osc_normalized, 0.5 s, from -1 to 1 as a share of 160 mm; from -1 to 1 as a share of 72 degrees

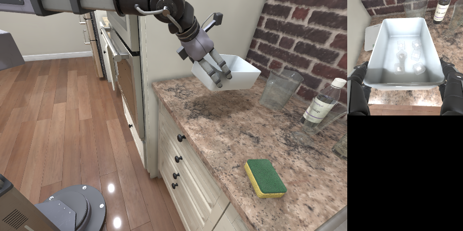R 431 -625 1106, 59 -33 -74, -58 -81 -11, 126, tips 18 -73 146, 18 69 147, -18 70 147, -18 -73 146. Camera -81 -749 1313, 71 33 -63, 47 -88 7

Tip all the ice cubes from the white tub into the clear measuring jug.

[0.180, 0.003, -0.076, 0.113, 0.014, 0.021, -0.76, 0.000, 0.000, 0.000, 0.000, 0.000, 0.000, 0.000, 0.000, 0.000, 0.000, 0.000, 0.000]
